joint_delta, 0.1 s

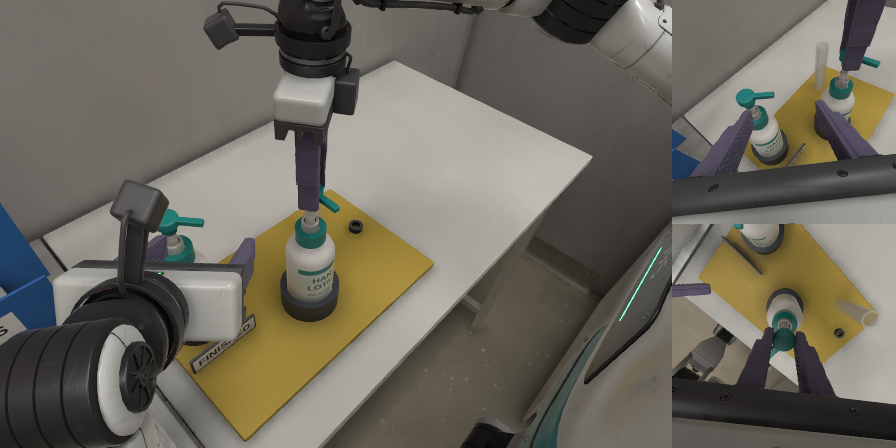R joints 109 -1 -89 64 -73 99 32, 479 45 251, -1 0 -100, 56 -83 0, 28. L joints 30 30 6 125 69 -98 170, 495 193 248, 56 -59 -57, -73 -69 0, 83. Torso joints 337. Base. Camera 196 332 627, 44 -52 -73, -73 -68 5

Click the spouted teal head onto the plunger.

R495501497502495494499491 L500500500500500500500500 B500500500
